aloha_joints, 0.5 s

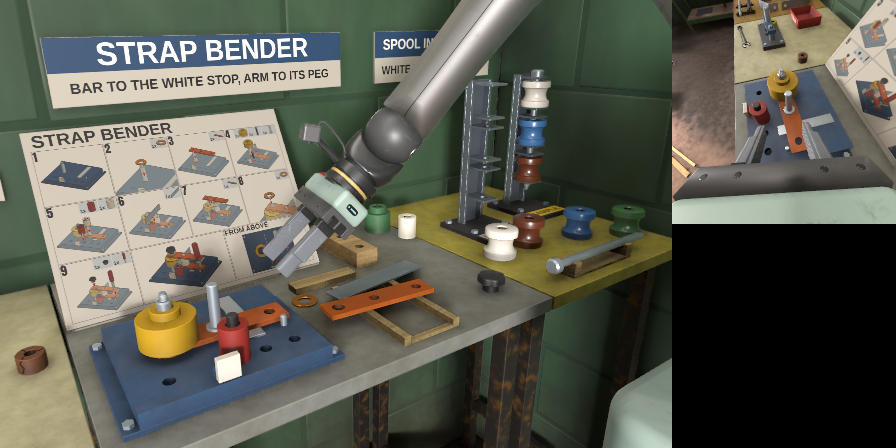R joints -17 30 10 113 -99 -34 -126, 495 361 129, 13 74 -66, 99 -17 0, 51. Torso joints 529. Camera -101 646 404, 80 -50 -33, -54 -84 -2
[-0.291, 0.526, 0.170, 1.971, -1.729, -0.600, -2.191, 0.47, 0.529]

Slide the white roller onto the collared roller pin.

[-0.180, 0.476, 0.077, 2.022, -1.679, -0.541, -2.135, 0.47, 0.529]
